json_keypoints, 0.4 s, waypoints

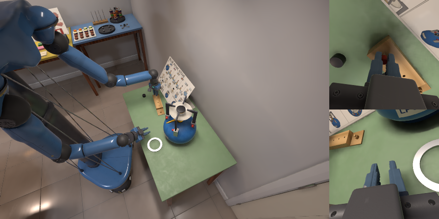R 472 -11 68, 60 56 -57, 43 -83 -36, 21. L 546 361 54, 0 0 -100, 78 -62 0, 11. Base. Camera 607 -552 1046, 0 59 -80, 100 -6 -4
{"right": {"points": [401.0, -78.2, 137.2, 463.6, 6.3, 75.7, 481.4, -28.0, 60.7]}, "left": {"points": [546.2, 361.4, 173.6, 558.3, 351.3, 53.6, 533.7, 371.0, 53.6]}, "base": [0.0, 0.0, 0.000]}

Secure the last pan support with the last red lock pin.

{"right": {"points": [400.9, -78.0, 137.5, 463.5, 6.4, 76.0, 481.3, -27.9, 61.0]}, "left": {"points": [535.5, 348.7, 218.3, 561.9, 329.2, 102.4, 545.7, 340.9, 98.5]}, "base": [-0.3, -0.1, 0.000]}
